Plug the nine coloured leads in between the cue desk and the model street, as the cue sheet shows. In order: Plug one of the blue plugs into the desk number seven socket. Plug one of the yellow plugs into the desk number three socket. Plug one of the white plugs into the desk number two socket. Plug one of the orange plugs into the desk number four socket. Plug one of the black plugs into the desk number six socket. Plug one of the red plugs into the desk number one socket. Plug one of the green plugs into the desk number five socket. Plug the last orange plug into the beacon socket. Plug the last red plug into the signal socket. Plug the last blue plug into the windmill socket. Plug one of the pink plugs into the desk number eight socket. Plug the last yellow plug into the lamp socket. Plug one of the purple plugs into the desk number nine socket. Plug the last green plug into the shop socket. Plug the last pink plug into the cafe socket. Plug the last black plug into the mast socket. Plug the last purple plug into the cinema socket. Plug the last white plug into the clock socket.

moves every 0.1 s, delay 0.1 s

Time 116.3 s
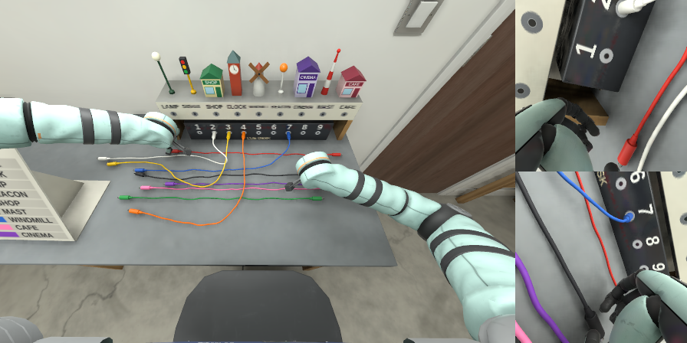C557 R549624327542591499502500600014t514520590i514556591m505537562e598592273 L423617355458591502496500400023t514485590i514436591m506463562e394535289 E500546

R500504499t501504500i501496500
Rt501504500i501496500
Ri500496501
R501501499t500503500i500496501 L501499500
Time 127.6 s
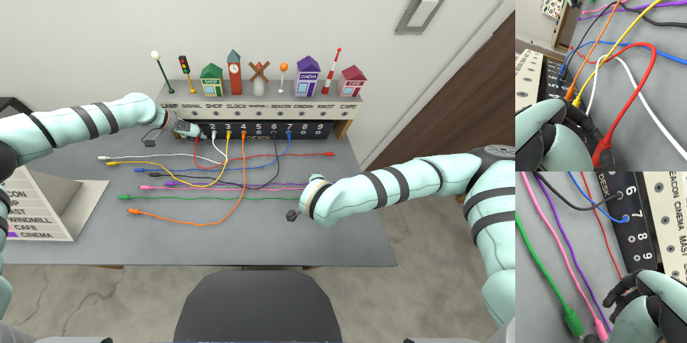C557 R546617305542591500502499600022t514515591i513564591m506536562e601562287 L446617362501593536400500503002t515472590i515452592m506462552e392550288 E500546

hold
hold
R499503499t500503500i500497500 L502498503
R498507499499500500500t500505500i500495500 L502497506t501492497i502508496
R499509499 L501497506
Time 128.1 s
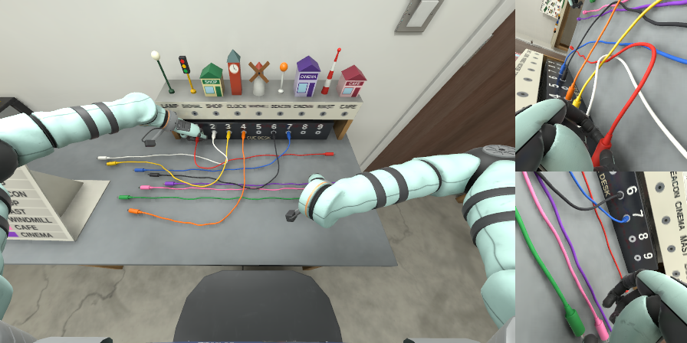C557 R546618305542591500502499600022t514516591i513563591m506536562e600563287 L446617362501593536400500503002t515472590i515452592m506462552e392550288 E500546

R499509498i500495500 L501498505501500500500
R499511498t500502500i500495500 L501498503
R500511498i501495500 L500498502t501491496i501509495
R500509499t501502500i501495500 Lt501489495i501510494
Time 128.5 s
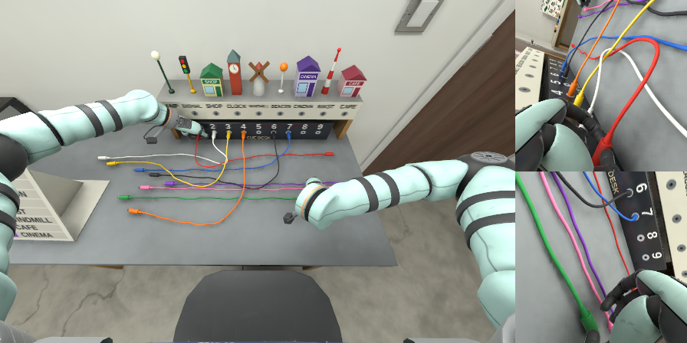C557 R546623305542591499502500600014t514520591i514557592m506536562e600567287 L446617365501593537400500503002t516472590i517452592m506462552e394551290 E500546

R500506500t501503500i501495500 L500499502t501487494i501512493
R500503499500501500500t501504500i501495500 L500499502t501485492i500513491
Ri500496501 L500498503t501484491i499514490e504508502
Rt501504500i500496501 L498498505t501483491i503516489
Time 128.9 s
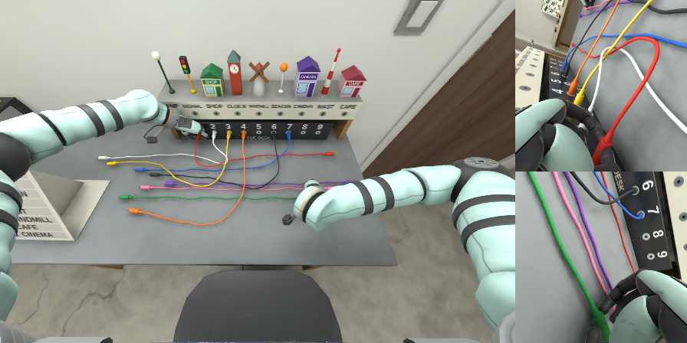C557 R546625305542591499503500600008t514523590i515552591m506536562e599569286 L446617366501593537400500503002t516471590i516452591m506462552e394551290 E500546

Ri500496501 L498499505
Rt501503500i501496501 L498499505
R501501499t500501499i500498499 L499498507
Rt501508496i501492496m500500498 L499497508
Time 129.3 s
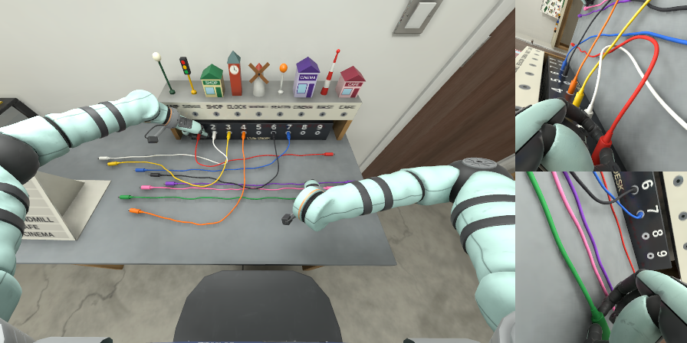C557 R545626306542591499503500600004t514526591i515549591m506536562e599570287 L446618367501593536400500503001t516471589i516452592m506462552e395554291 E500546

Rt502514492i503487491m500500497 L499497507
Rt502516492i503486491
Rt502516492i503485491m500500497
Rm500500497 L499498504
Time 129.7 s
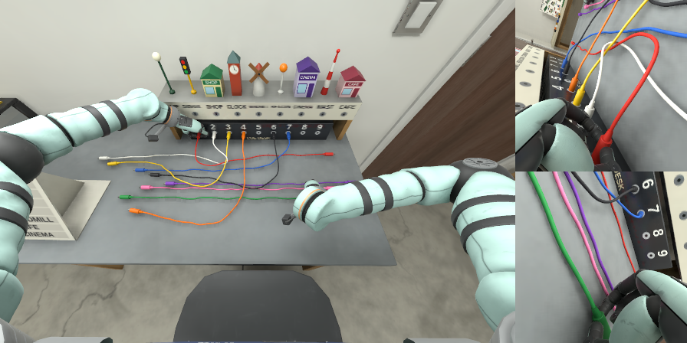C557 R546626306542591499503500600002t515528589i516548590m506536560e599570287 L446618368501593537400500503001t517470589i516452592m506462552e396554292 E500546

Ri503484491
R500499499m500500497 Lt500488494i502513492
R500491500 L499498502t500496498i501505498
R499479501500498500500 L499498500t500501500i500499500
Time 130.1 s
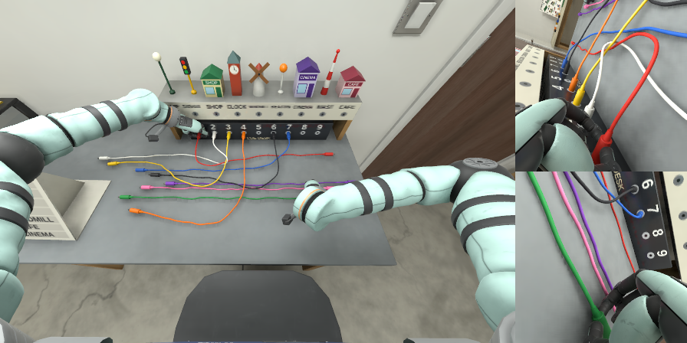C557 R546626306542591499503500600001t515528589i516547591m506536557e599569287 L446618369501593537400500503001t517470589i516452592m506462552e396554292 E500546

R496465504500492500500t501511495i502489493m500500498 L499498499t500501500
R493456507500485500500t501506498i501493496m500500498 L499497498t499502500i499499500
R488456510500479501500t501507497i501492495 L499495496t500502500i500499499
R484460515500475501500t502509496i502490494m500501499 L500491495t499506501i499494499m500500502
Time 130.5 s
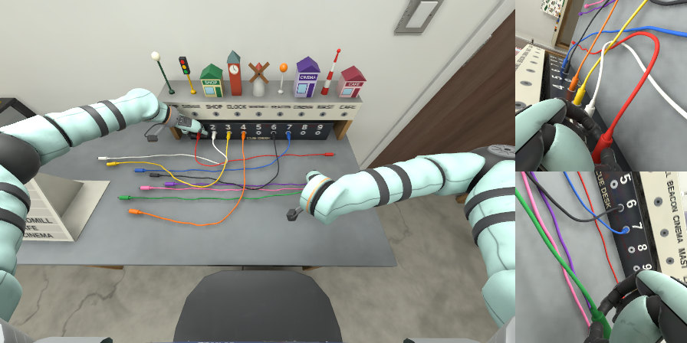C557 R544612307542591504491500600001t514528590i516547591m506536554e602560287 L445617367501593537400500503004t517472589i516449592m506462552e395554290 E500546

R479467521500473501500t502511495i503489493m500501499 L500484493t498511501i499487498m500501505
R474474526499472501500t502512494i503488492 L499479489500499500500i498487499
R469482530499472502500t502514493i503487491m500501499 L494478479500493500500t498507501i499492500m500500505
R466489533500473502500i503486491 L488480467501486500500t498503500i499498500m499500505
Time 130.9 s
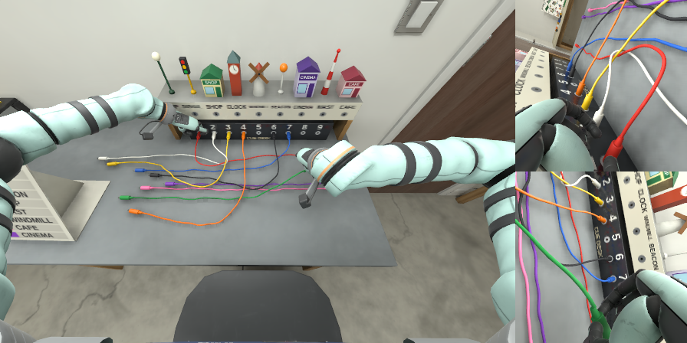C557 R535598317536591518452501588002t515527590i515547591m506537553e604556286 L445612365500593537400500502018t515481590i515438591m506463556e392549288 E500546

R465496534500473502500 L482484459501480500500m499500505e473462468
R466501534500472502500 L477489456501475500500t499501500i499501501e478458466
R468507533500473502500 L476494457501474500500e482468466
R471512531499475502500 L478498459501475500500
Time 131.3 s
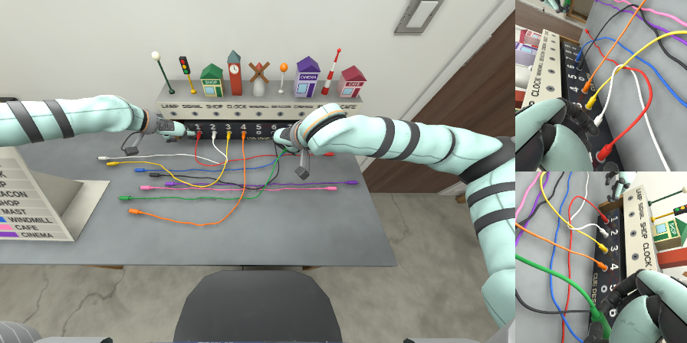C557 R519596333525592530421502561002t515528590i516547591m506538552e599559289 L437605349488592538404499472022t513484590i513436591m505463562e380533274 E500546

R473518530499474502500 L478503462500475501500
R475523530499473502500 L478506467501474501500
R480529528499475502500 L483507476501481501500
R485532527500477501500 L490506485501492500500
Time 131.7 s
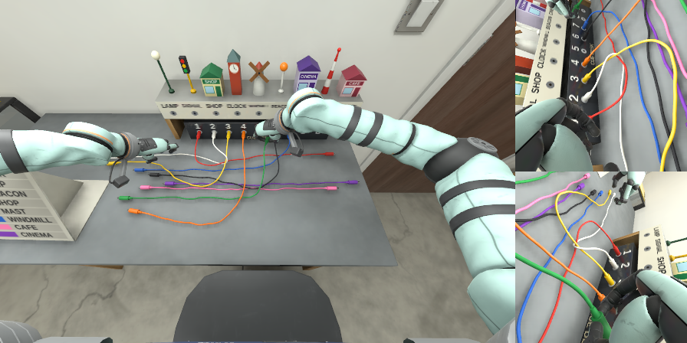C557 R507603347510593535403501525002t515528590i516547591m506538552e589564294 L425606333474591532422500438022t513485591i513436592m505463562e372531259 E500546

R491530523500485501500 L497503492500498500500
R496525517 L500500497
R499515510
R500506505
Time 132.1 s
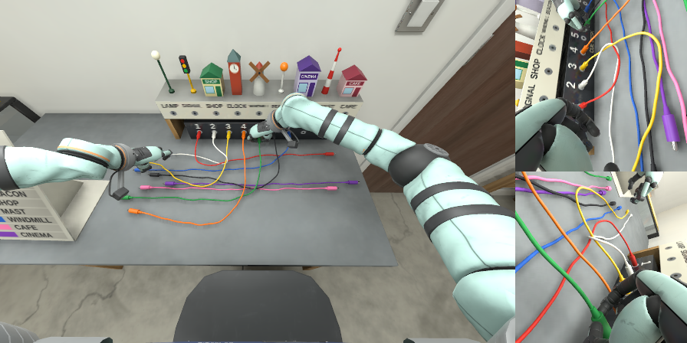C557 R502615358501594535400500502002t515528590i516547591m506538552e579570295 L423608329472591531427500432022t513485591i513436592m505463562e371531256 E500546

R501502503t502513494i503487491
R501500502t501508497i502491494
Rt500505499i501494496
hold
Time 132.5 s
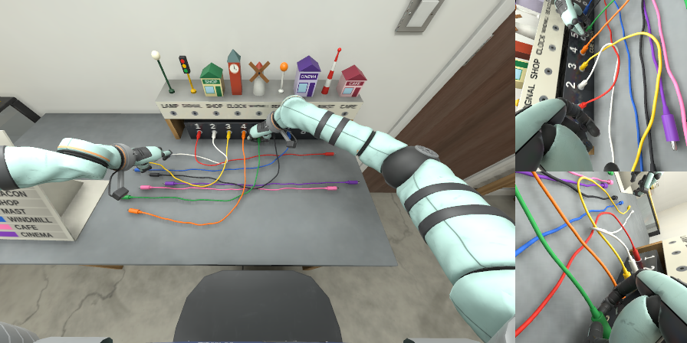C557 R502617360501594535400500502002t515528590i516547591m506538552e577571296 L422608329472591531427500432022t513485591i513436592m505463562e371531256 E500546

Rt501506498
hold
hold
hold
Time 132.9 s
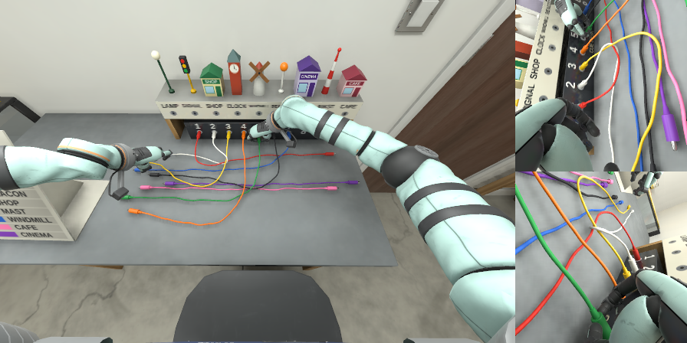C557 R502618360501594535400500503003t514527590i515547591m506538552e577571296 L422608329472591531426500432022t513485591i513436592m505463562e371531256 E500546

hold
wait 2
R500498501499500500500
R499497504497500500500t501507497i502493495
R500497505
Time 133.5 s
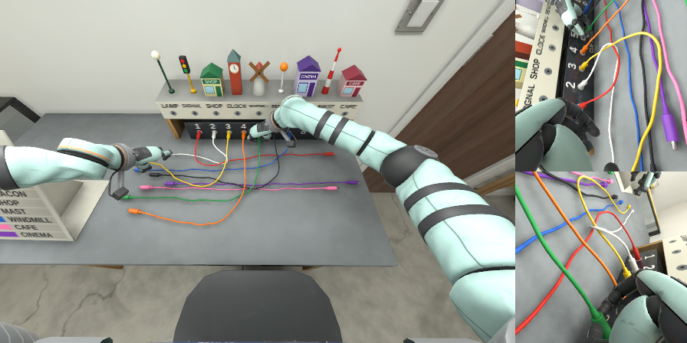C557 R502618361501594534400500503003t514527590i515547591m506538552e576571296 L422608329472591531426500432022t513485591i513436592m505463562e371531256 E500546

R501497505
R501498503
R502498501
R502498502t501509496i500491495
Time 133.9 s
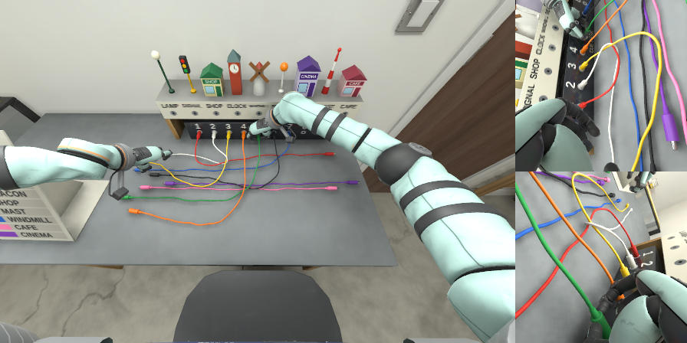C557 R501617363501595532400500502003t515527590i517547591m506538552e574571297 L422608329472591531426500432022t513485591i513436592m505463562e371531256 E500546

R502499502t501511495i500490494
R503499503t501512495i501488493
R504499504t501514494i502486491
R503499504t502515493i501485490
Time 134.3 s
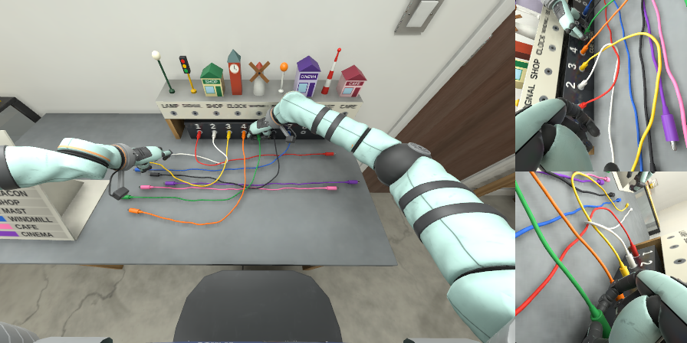C557 R502617364501595533400500502002t515527590i518547591m506538552e573571297 L423608329472591531426500432022t513485591i513436592m505463562e371531256 E500546

R504499505i502484489
R504499507t501515493
R503499506
R503498505
